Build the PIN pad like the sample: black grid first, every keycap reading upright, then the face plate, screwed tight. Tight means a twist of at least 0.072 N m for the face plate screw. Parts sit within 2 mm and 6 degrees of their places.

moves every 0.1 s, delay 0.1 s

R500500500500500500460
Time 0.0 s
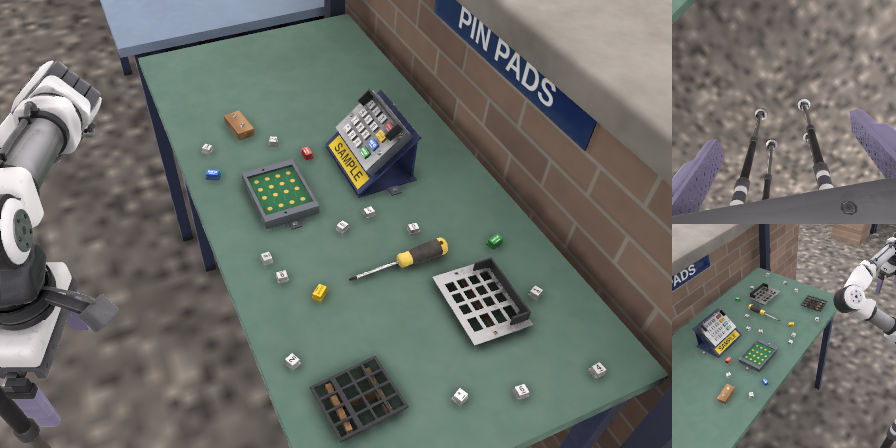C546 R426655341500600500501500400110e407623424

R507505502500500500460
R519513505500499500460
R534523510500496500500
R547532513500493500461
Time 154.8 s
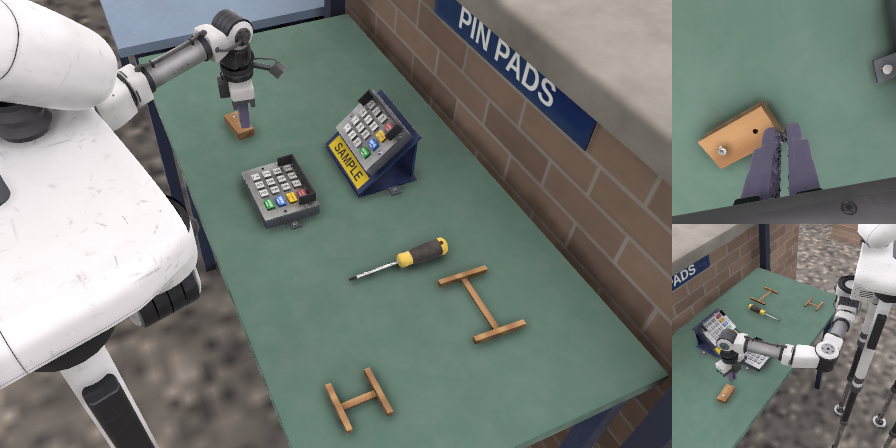C546 R451714526500600501518501402008e391665460

R512499470499544500500e490500493
R513500470500544500500e491502494
R512500470500544500500e493501495
R512501470500544500500e493503495
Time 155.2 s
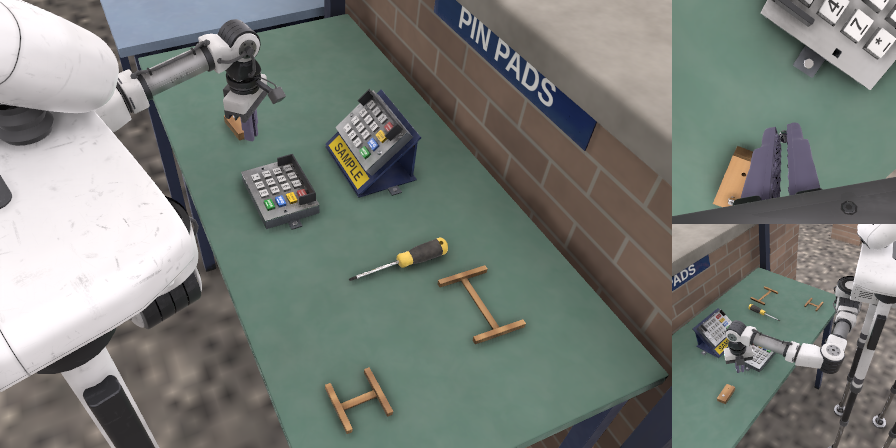C546 R456713515500600500458500409008e387665457

R513502469500543501500e496505497
R513501469500540500500e496502497
R510509475500528500500
R506512484499514500500
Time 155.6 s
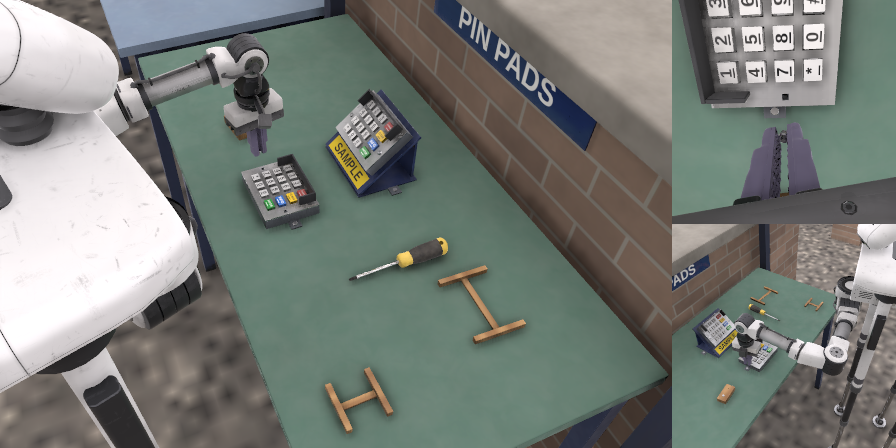C546 R461713502500600500415500448008e385666455

R503510492499505500500
hold
hold
hold
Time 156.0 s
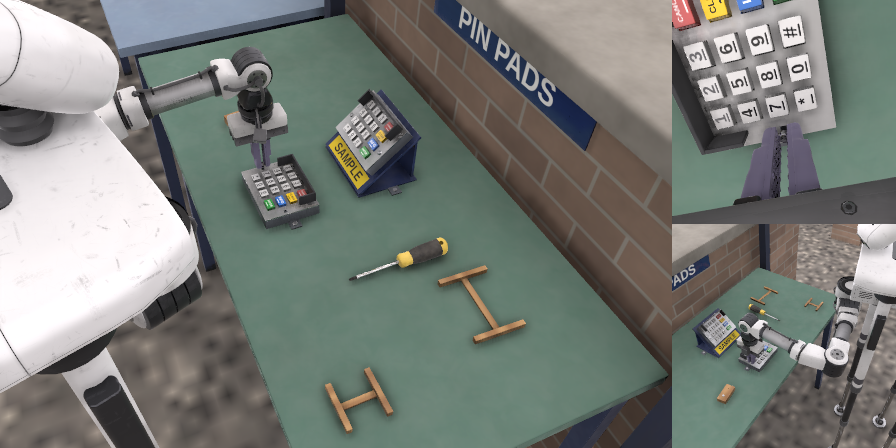C546 R463717498500600500408500460008e384668455

R500502500
R500505500
R499507500
R499507500
hold
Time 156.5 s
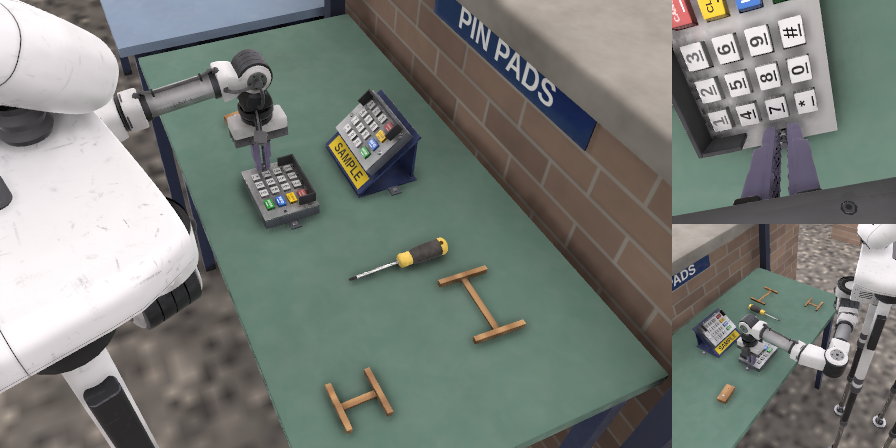C546 R463718498500600500408500460008e384669455

hold
R499501500500500501510
hold
hold
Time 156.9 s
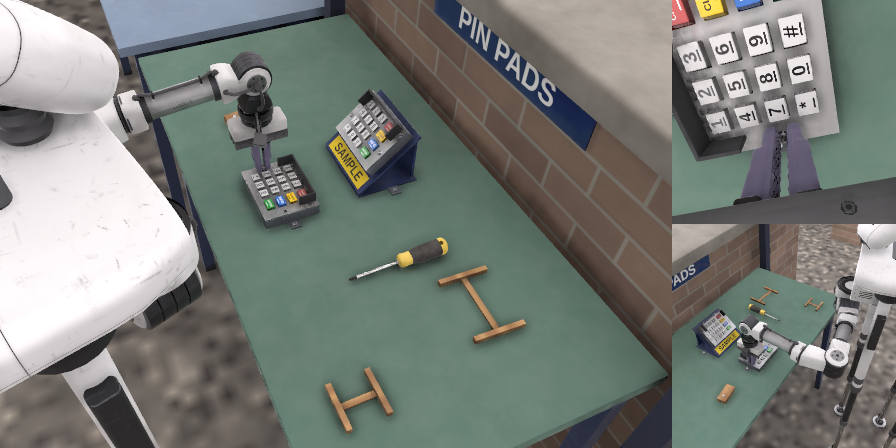C546 R463719498500600500408500460008e383670455

hold
R500499500
R500493500
R499488502500499500500
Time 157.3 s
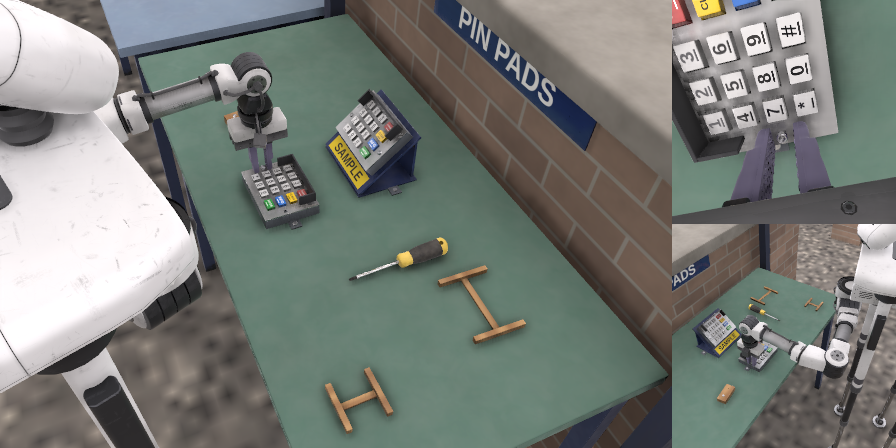C546 R462719498500600500408500460018e383670455

R495487512500492500500
R490490524500483500500
R486494533500470500500e504493503
R484497535500461500500e504493503
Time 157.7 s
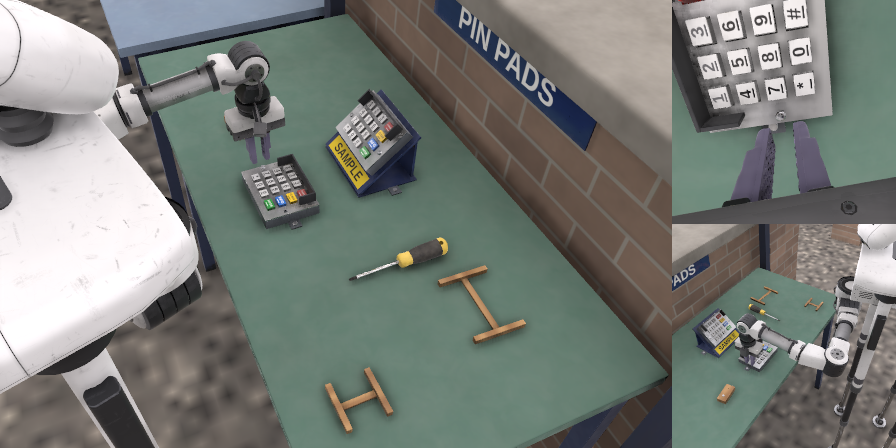C546 R461715503500600500413500450018e384668455

R484499536500456500500e507494505
R484500536500456500500
R484500536500456500500
R484498536500456500500
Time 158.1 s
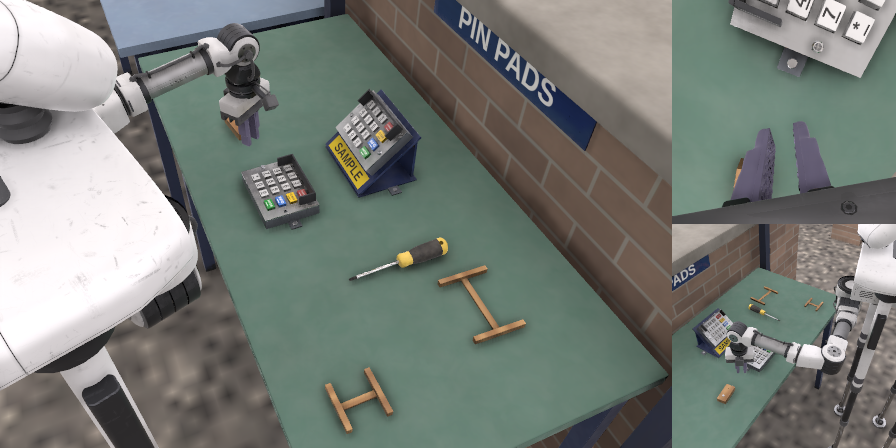C546 R454714516500600499454499411018e387666457

R484499535500455500500e512495507
R484499536501456500500
R483500537501456500500
R484500537501460500500
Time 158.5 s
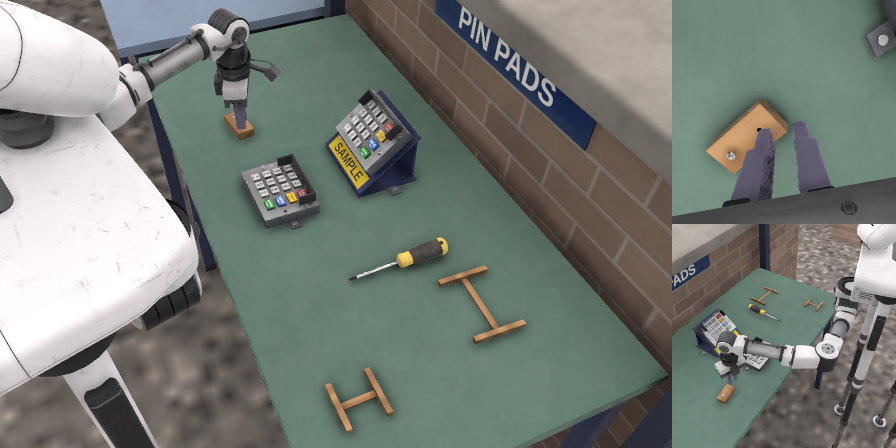C546 R448714531500600499513499401018e392665460

R487506529500472500500
R491509521501485500500e510501505
R495508511
R498503504501499500500
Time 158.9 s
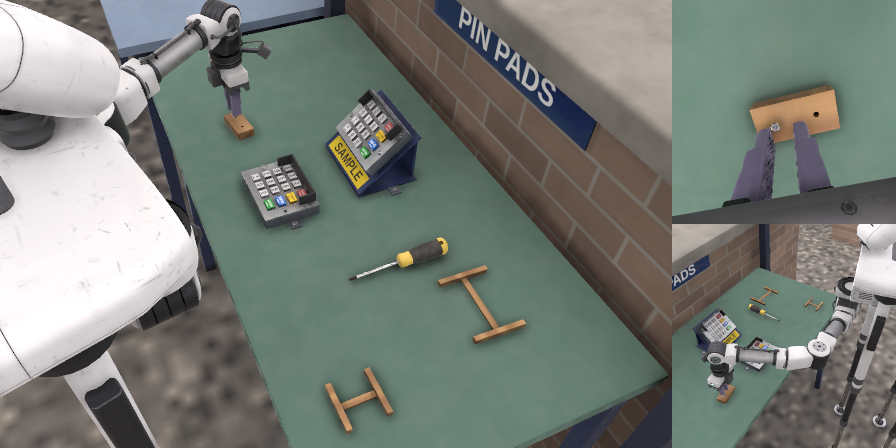C546 R443716542500600499552500415018e398665464

hold
R501500500500500500500
hold
R500501500
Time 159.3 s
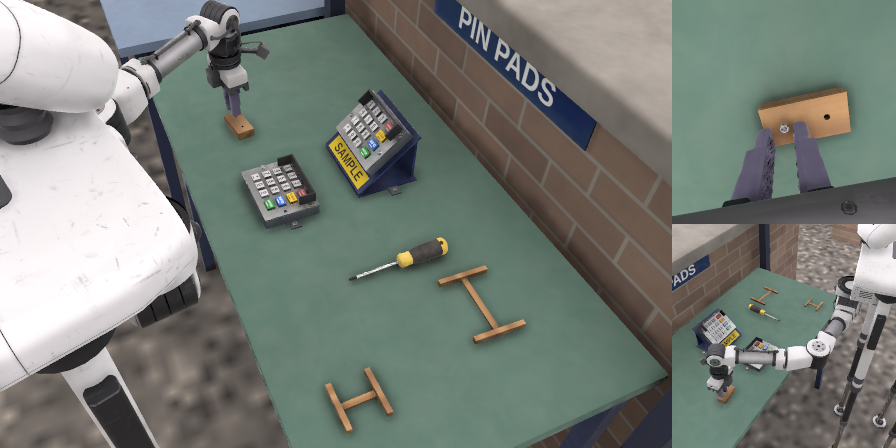C546 R442717543500600500553500415018e399665464

R500504500
R500508500
R500510500
R500509500
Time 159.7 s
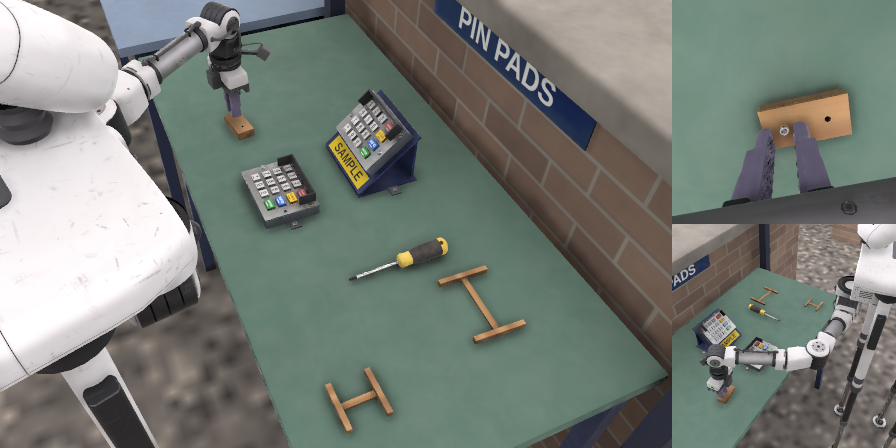C546 R442718543500600500553500415018e399666464

hold
hold
R500500500
hold
R500500500500500500482
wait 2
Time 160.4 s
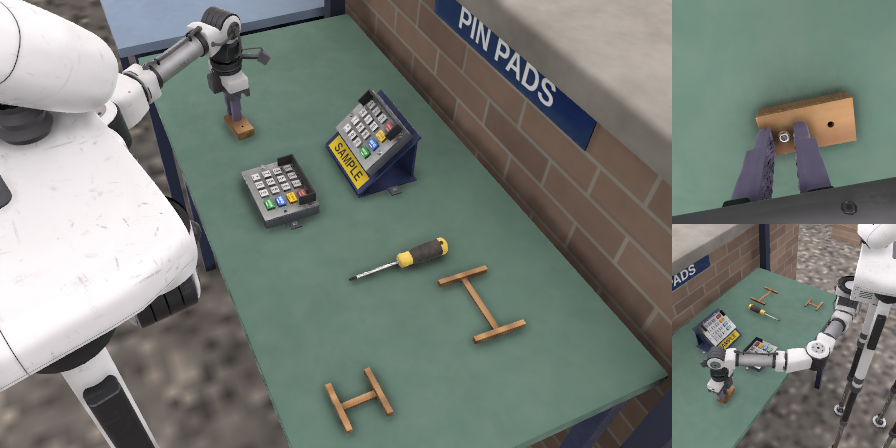C546 R442721543500600500553500415018e399667464

hold
hold
hold
R500499500
R500493500
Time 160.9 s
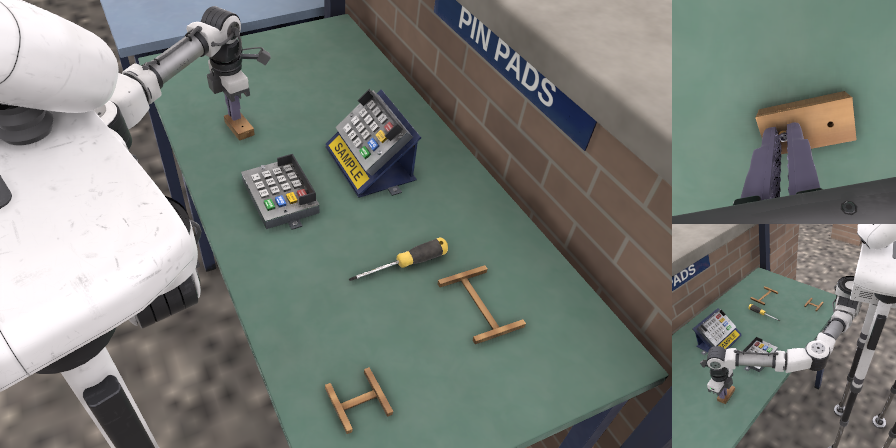C546 R442721543500600500553500415008e399667464

R501487497500501500500
R507483484500506500500
R515483468500513500500e481492489
R522487450500527500500e475495486
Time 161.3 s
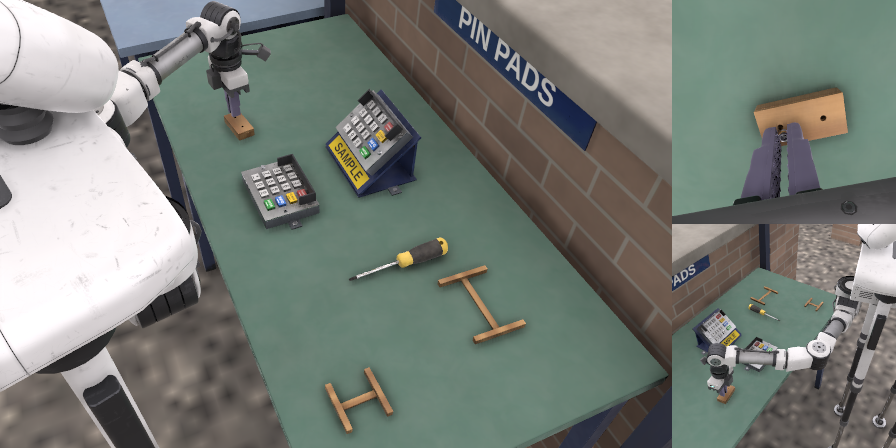C546 R443717541500600500551500414008e397666463

R527494438499540500500e474498484
R530500432499548500500e478503486
R530501431499549501500e481504487
R530501431499550500500e488503491
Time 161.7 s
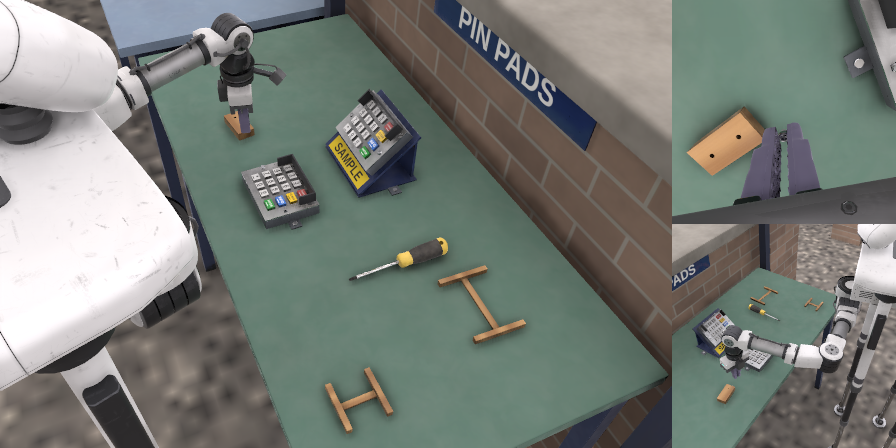C546 R453713519500600501506501400008e387665457

R530501431499550500500e492505494
R530502432499550500500e498507498
R531499432499549500500e503504502
R530502433499544500500e507503505
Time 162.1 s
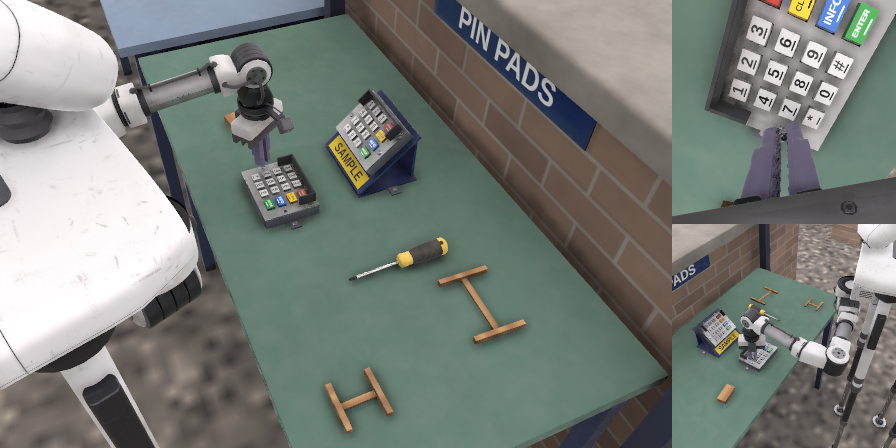C546 R465713493500600501442501419008e383666454

R528503437499537500500e510503508
R521509453499524500500e509504508
R512513471499511500500
R505510488
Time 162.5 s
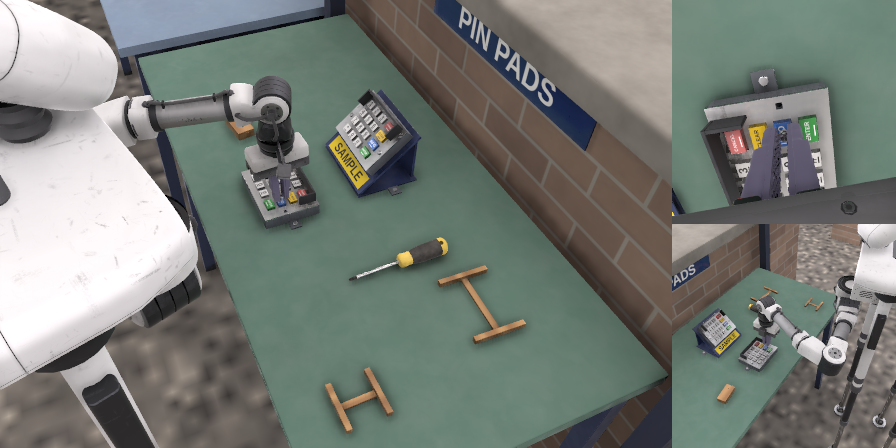C546 R475714469500600501410500457008e386667457

R502504496
hold
hold
hold
R500501501
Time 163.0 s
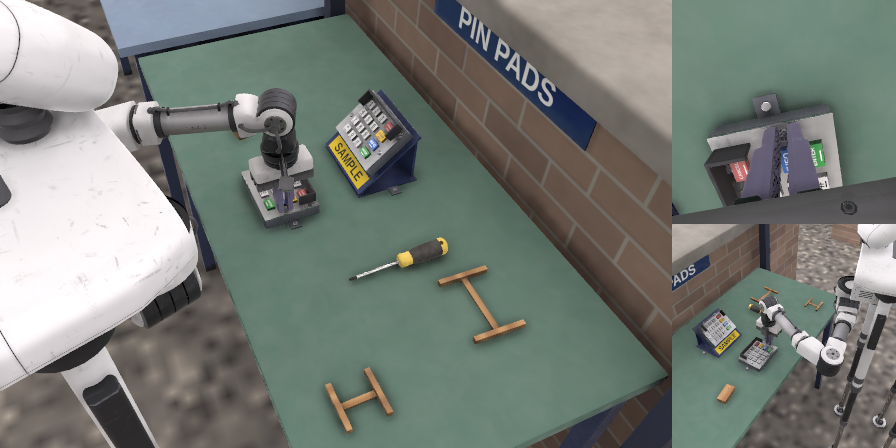C546 R477717466500600500409500459008e387669457

R500503502
R500505502
R500506501
hold
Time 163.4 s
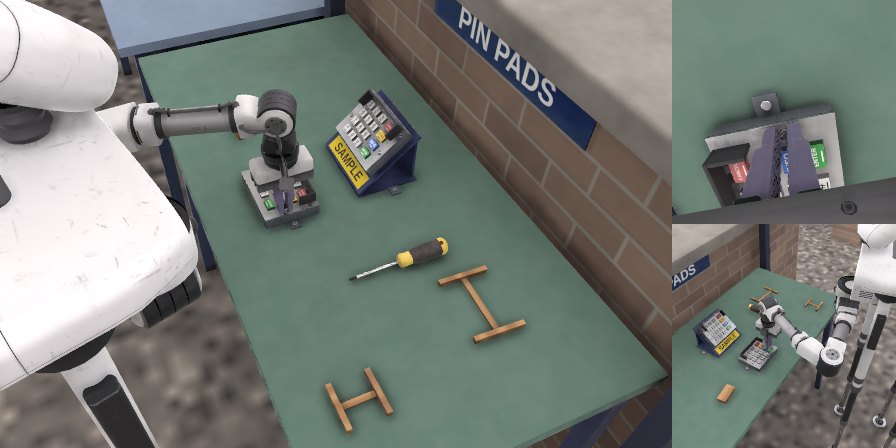C546 R477718467500600500409500459008e387669457

R500502500
hold
hold
R500502500500500500540
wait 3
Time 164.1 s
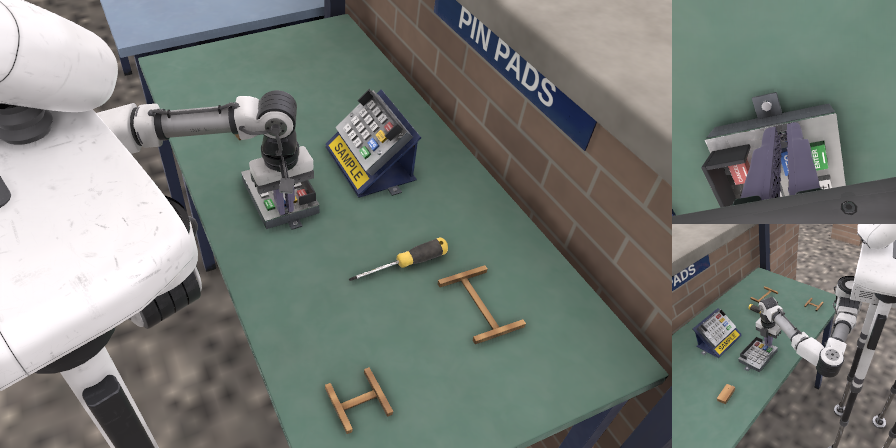C546 R477718467500600500409500459012e387670457

hold
hold
hold
hold
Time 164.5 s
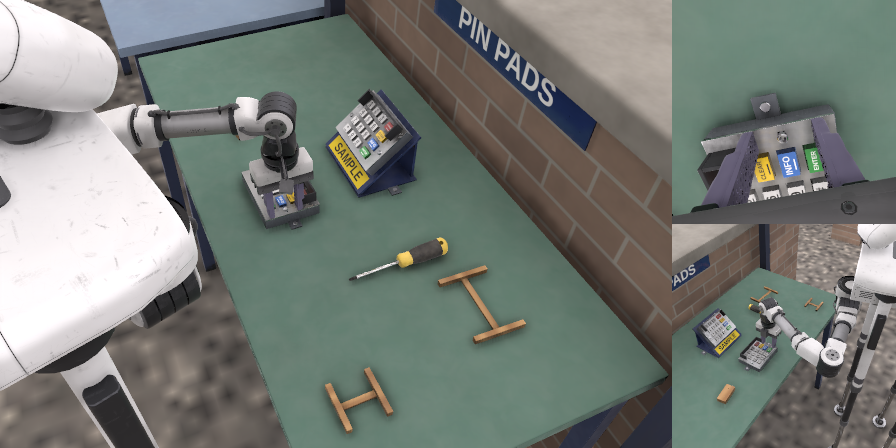C546 R477719467500600500409500459048e387670457

R501494500
R501484500
R501472500
R501462501e503476501
R501461501e501463498
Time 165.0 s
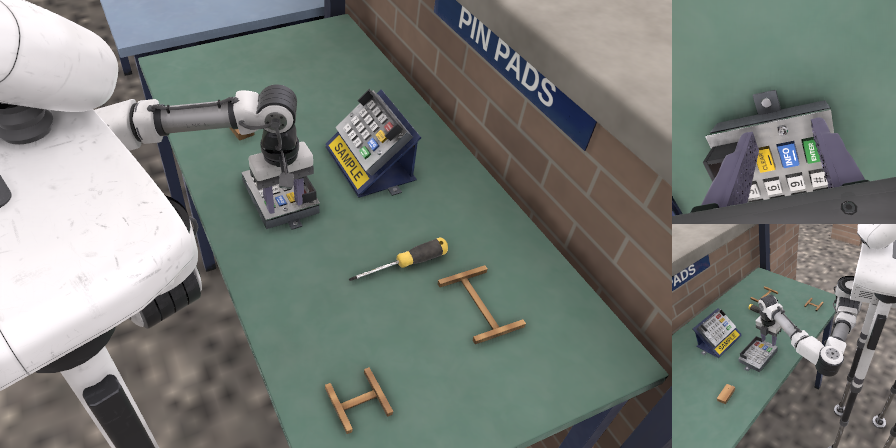C546 R477714467499600500409499459048e388668458

R500468500e500464496
R500481500e501478497
R500492500
hold
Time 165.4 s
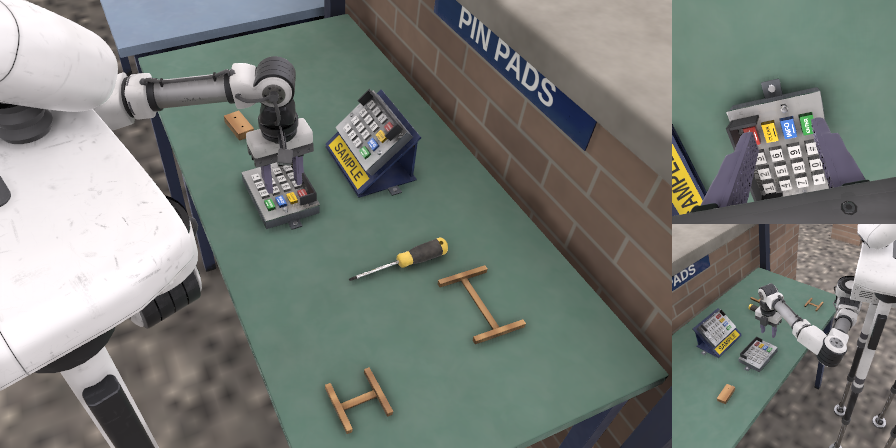C546 R477701467500600500409500459048e388655457

hold
B499500501
R500500500 B491497510
B480493524
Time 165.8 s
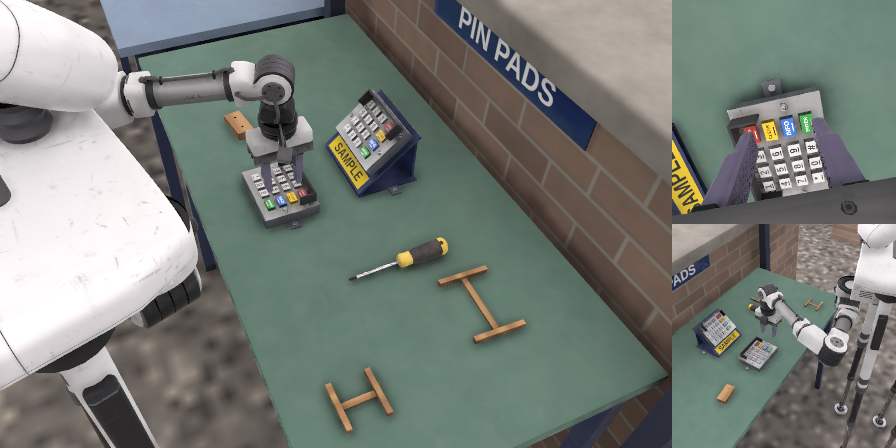C546 R476701467500600500409500459048e388655457

B472489535
B474490532
B485494518
hold
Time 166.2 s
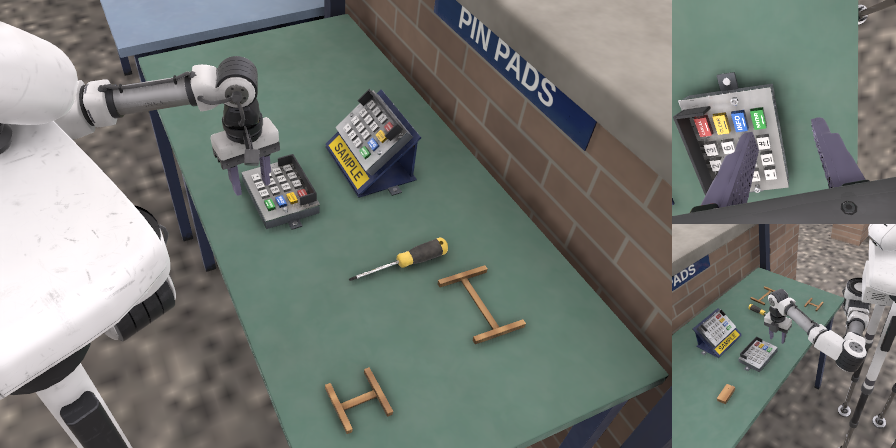C546 R460700464500600500412501452048e374655448

hold
hold
hold
hold
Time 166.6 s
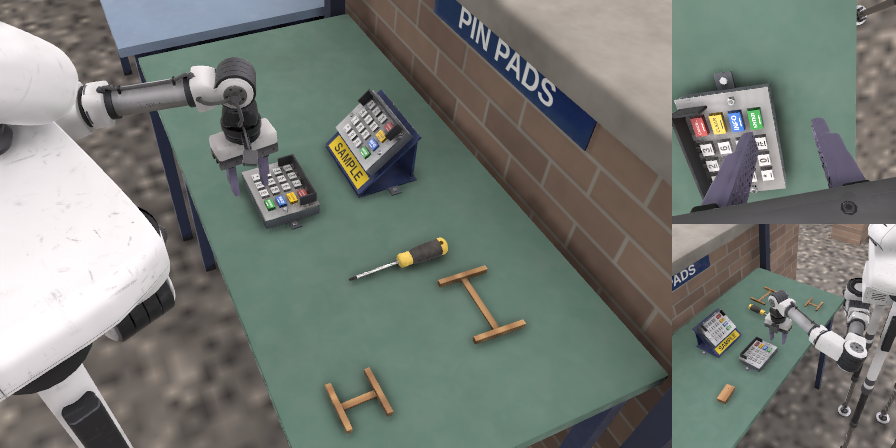C546 R461701464500600500412500452048e373655447

hold
R513502497500498500500
R527503494500495500500
R545505490500485500500
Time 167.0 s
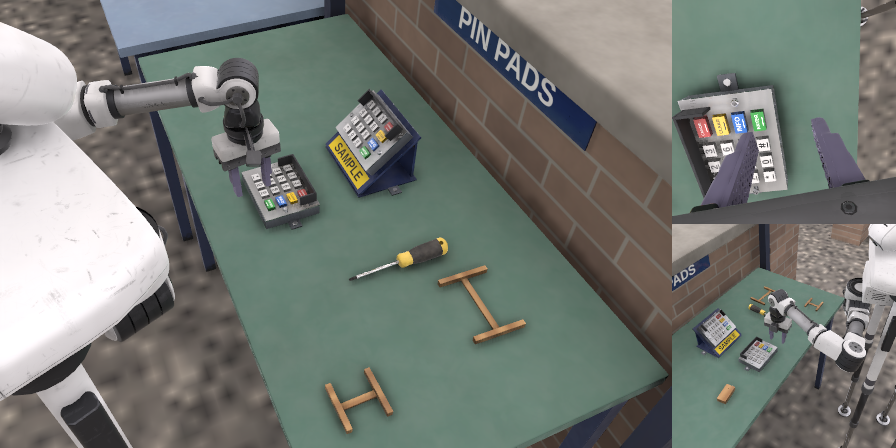C546 R464701464500600500413500450048e374655447

R556507487500475500500e549486528
R563508485499468500500e559483528
R565508485499465500500
R566507486500463500500
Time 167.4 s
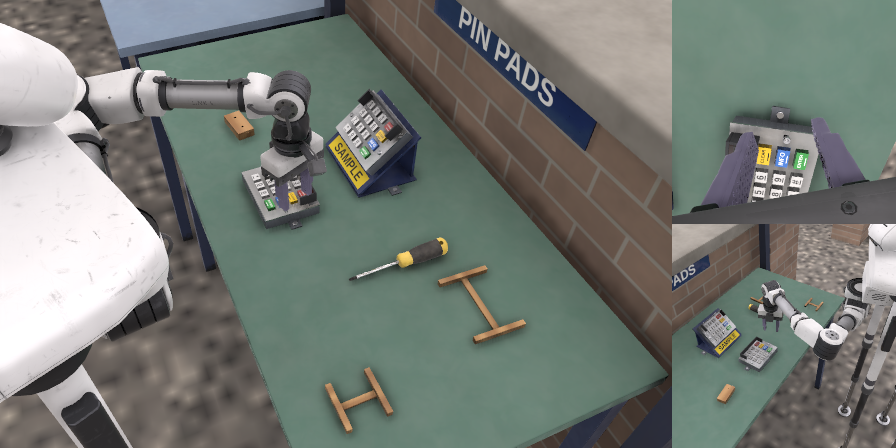C546 R486704458500600500435500424048e393650458

R566507485500462500500
R566507485500462499500e566492511
R566508485500462499500e568491505
R566507486500463499500e567492500
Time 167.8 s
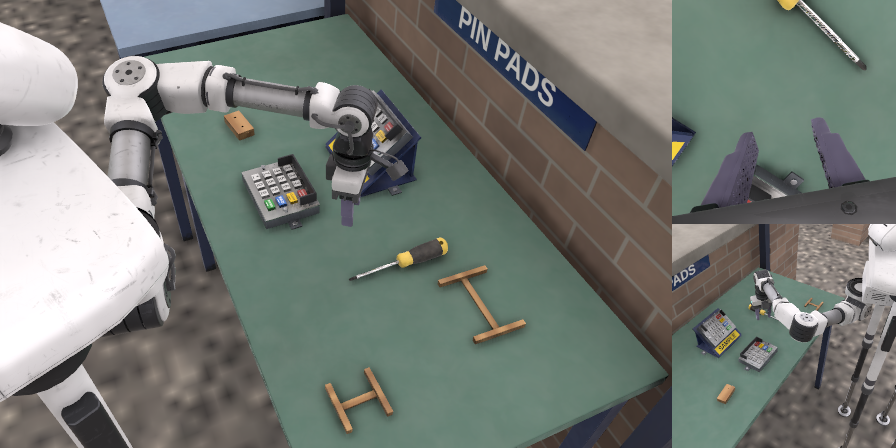C546 R512707452500600500482500402048e420647465

R566508486500463500500
R564508486500467499500
R559509487500473499500
R544511491500483499500e542506491
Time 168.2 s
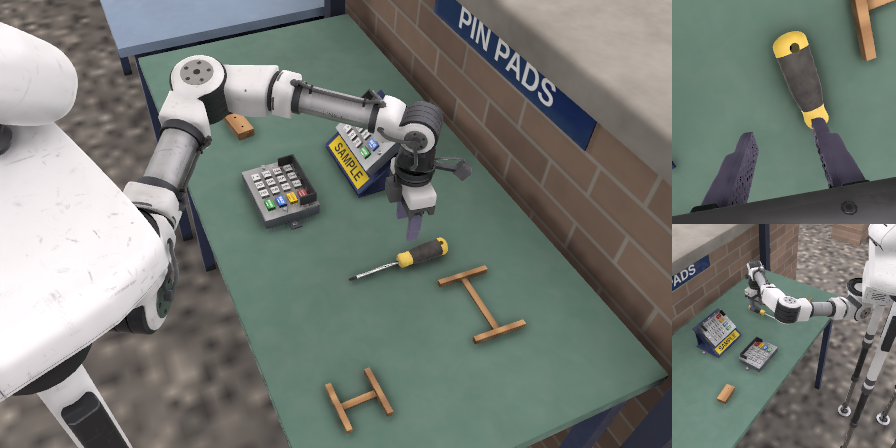C546 R538710446500600500529500404048e447645464

R528513495
R512509498500498499500
hold
R500500500
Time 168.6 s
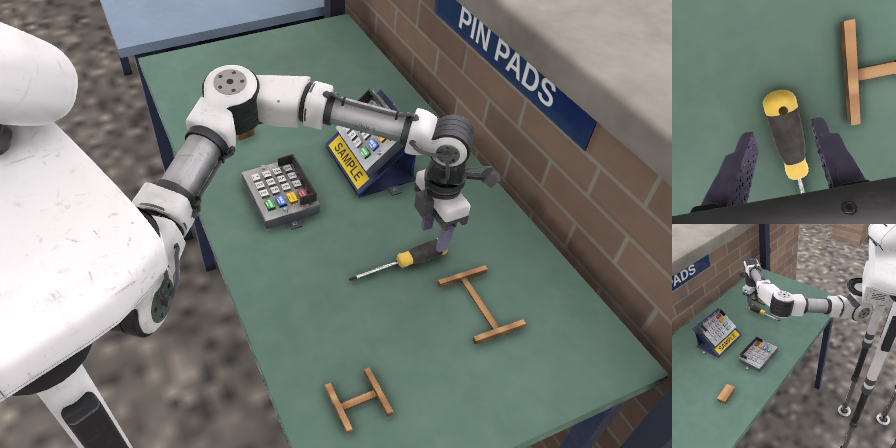C546 R548714444500600500539500408048e459648461

hold
hold
R500505501
R501509501
R502513501500499500500
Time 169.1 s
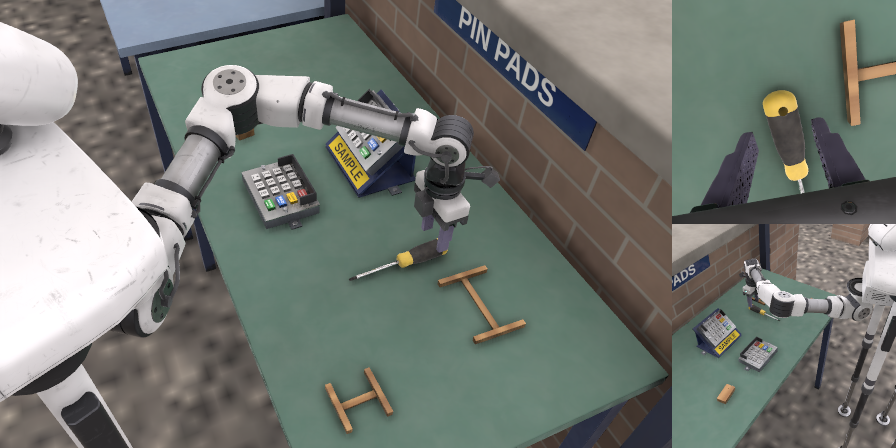C546 R548715444500600500539500408048e459648461

R502513500
R501512500
R500511500
R500510500
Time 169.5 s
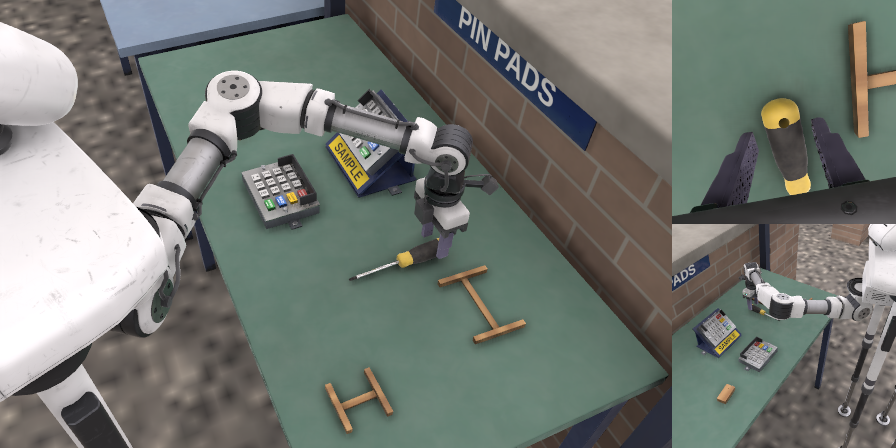C546 R549720444500600500540500408048e460651461

R500511500e501502500
R500510500
R500510500
hold
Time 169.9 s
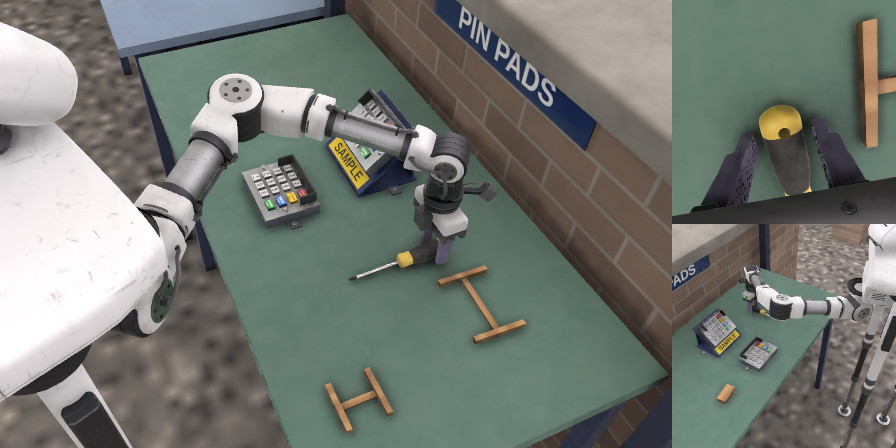C546 R549724444500600500540500408048e461653462

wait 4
R500500500500500500480
hold
hold
hold
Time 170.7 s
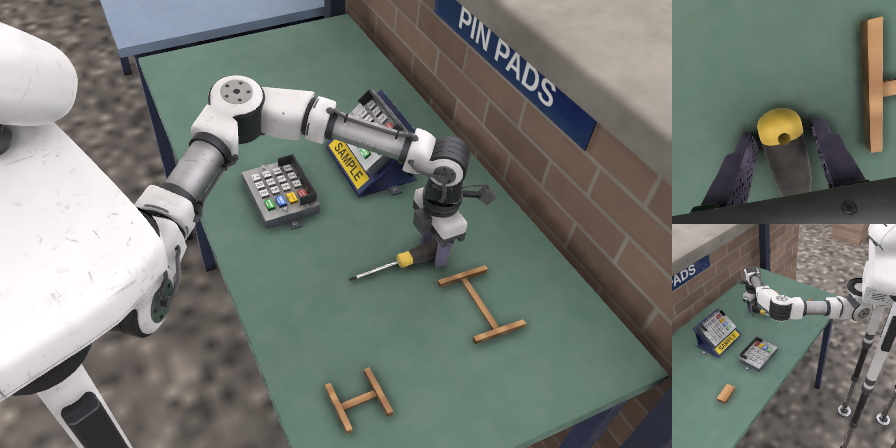C546 R549725444500600500540500408048e461653462

hold
hold
hold
hold
R500495500500500500494
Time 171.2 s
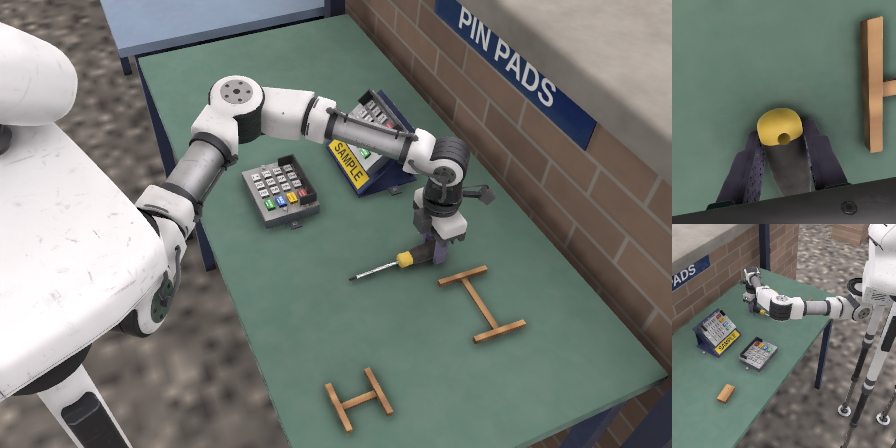C546 R549725444500600500540500408033e461653462

R500485500
R494474499499504500500
R484466495497510499500e481485503
R473466491495519497500e468488507
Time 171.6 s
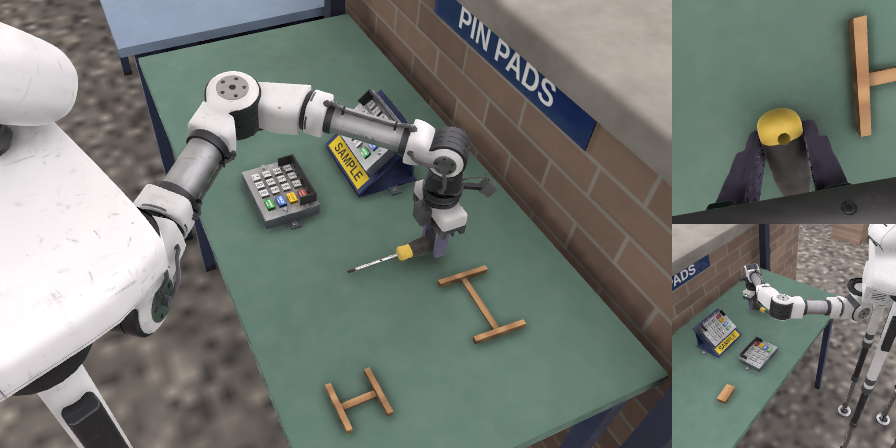C546 R548719444501600499536499407033e459651462

R465471488493527495500e458497510
R459479486491533493500e451507511
R457484486491535492500e448515510
R455485485492536491500e449517507
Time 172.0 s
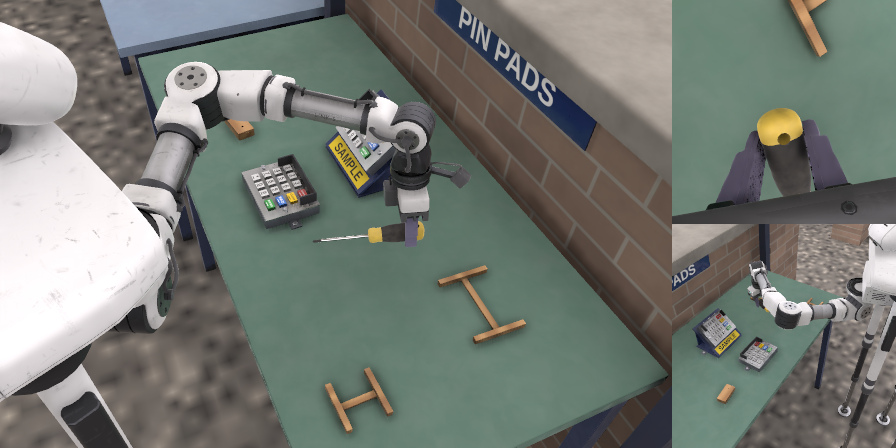C546 R533708439506599488499488401033e444649465

R455485484492536490500e451520504
R455485485493535488500e451523501
R456485485493534486500e451528498
R456485485494534485500e452532496
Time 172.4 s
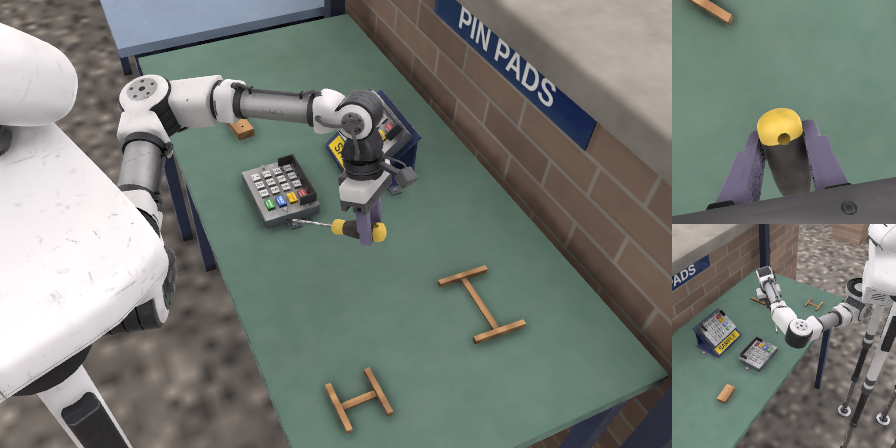C546 R516701434512596474450483415033e423657467

R455486485494534484500e455534492
R454488485495532484500
R451495485496528485500
R460502488497521488500
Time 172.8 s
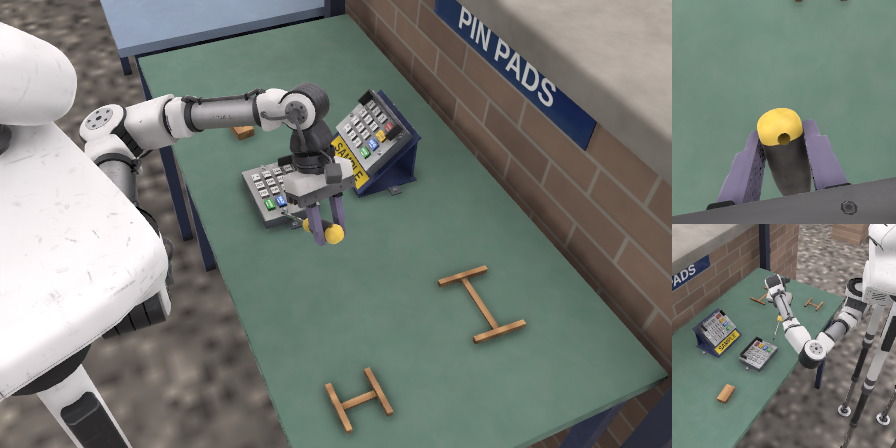C546 R497696428518590460416493446033e404670464

R476515492498512493500
R490519499e487517492
R494513507
R494499513502500502500
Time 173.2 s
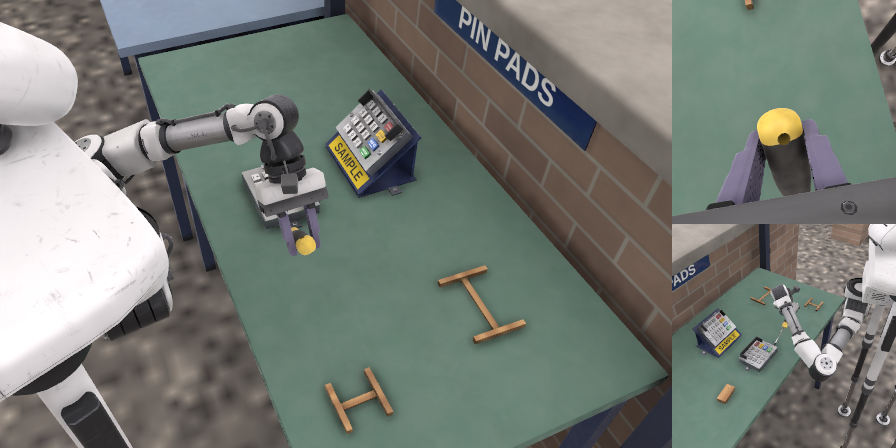C546 R488701426520587455408500460033e393683459

R493487516505500503500
R492481519509500504500
R490478522511499505500
R489476525513500505500e499465502
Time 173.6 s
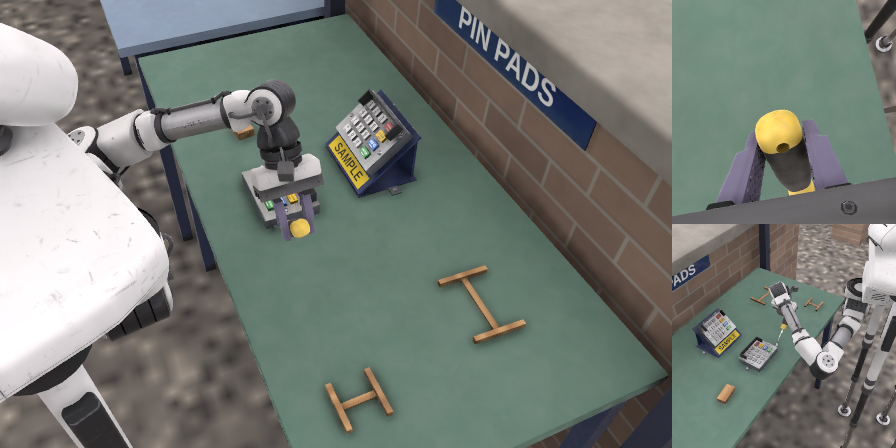C546 R485696432517591462408500460033e392678459

R488477527513500506500
R487480530513500506500e491450494
R487483532512500505500e485444488
R486485533512500505500e486449486
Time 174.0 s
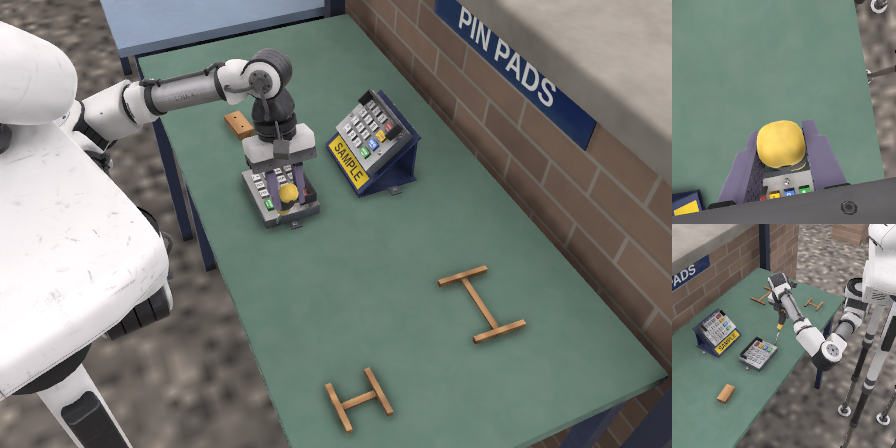C546 R481688443509597478409500459032e391664459

R486488531512500505500e491464488
R487492529512500505500e491467487
R488495527511500505500e493471488
R490497523509500504500e495480491
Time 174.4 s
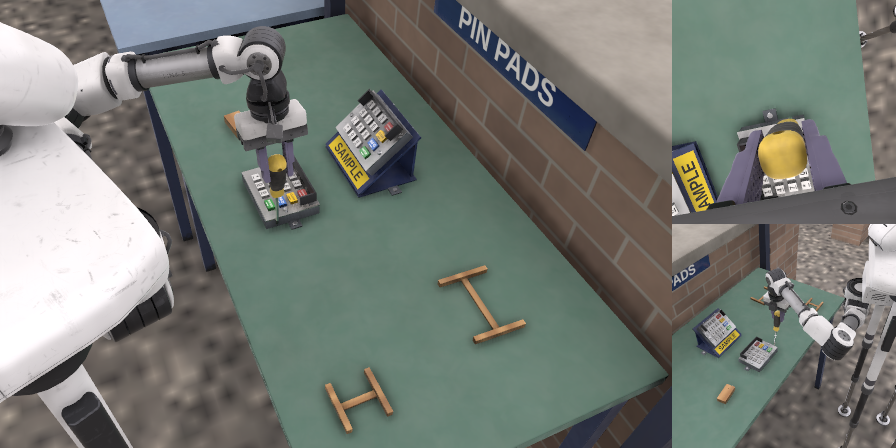C546 R475683455503600492409500460032e386647454

R492498518507500503500e496491495
R495499512e498497498
R498499505503500501500e499498499
R499500502e500498499
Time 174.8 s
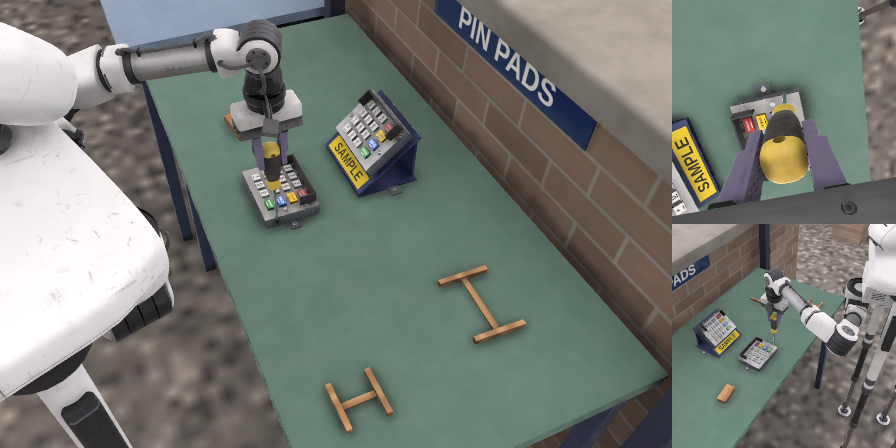C546 R472683462500600499408500460032e384642451

R500500500e500498499
Re500499500
hold
hold
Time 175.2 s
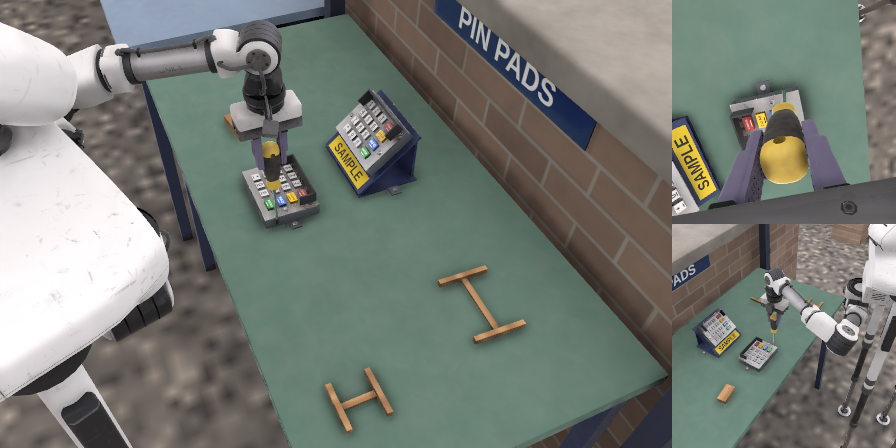C546 R472683462500600500408500460031e384642451

R500491501500500500490
R500482501500496500500
R501482500500480500500e501481493
R501489500500461500500e500473488
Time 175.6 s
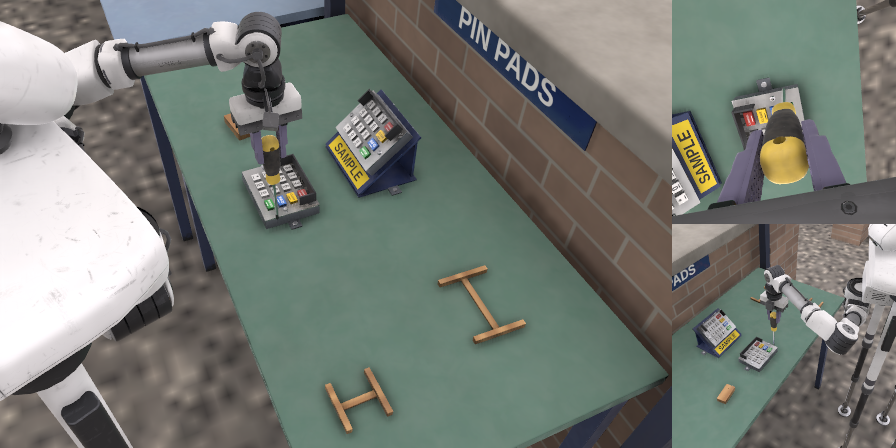C546 R472678462500600500410500456031e385640451

R500495501500448500500e499476488
R500496501500444500500e500488494
R501497501499443500500e501498500
R501497502499443500500e502497500
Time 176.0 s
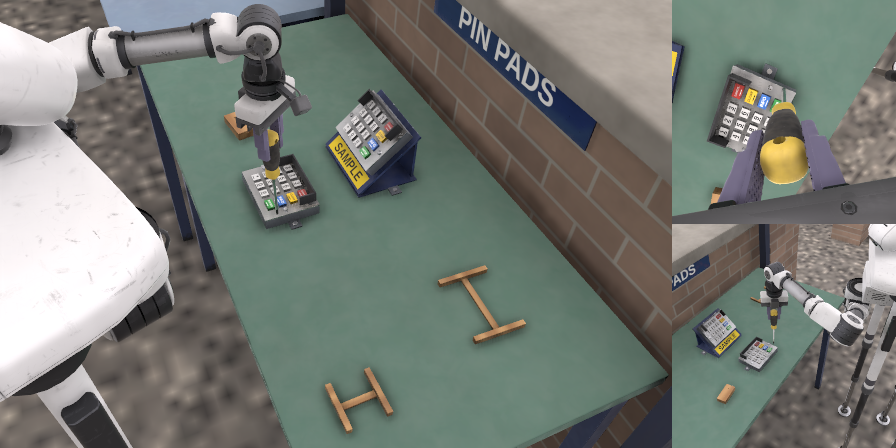C546 R473676462500600501460501408031e385632447

R501497502499442500500e501496499
R501497502500442500500e501498500
R502497502500442500500e502502502
R502498503499443500500e502503503
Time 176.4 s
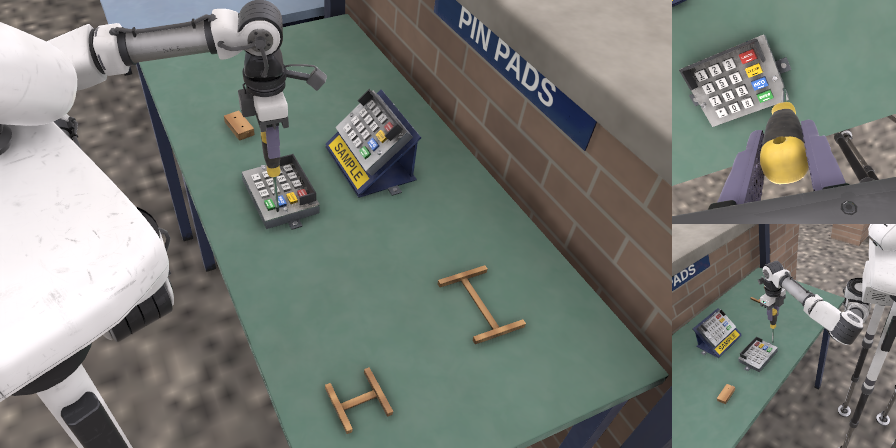C546 R473675463500600500537500407031e385631447

R502498503499443500500e502499501
R501498502499442500500e502501502
R501498502500442500500e501499500
R502499503500442500500e503501502
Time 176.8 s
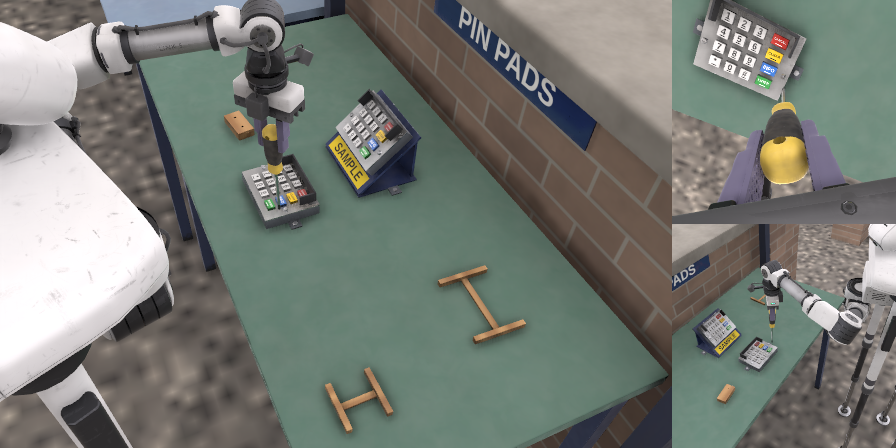C546 R474674464500600500592500461031e386631448

R502499503500443500500e502495499
R502501503499443500500e502498500
R501503502500447500500e501500500
R501504501500453500500e501506503
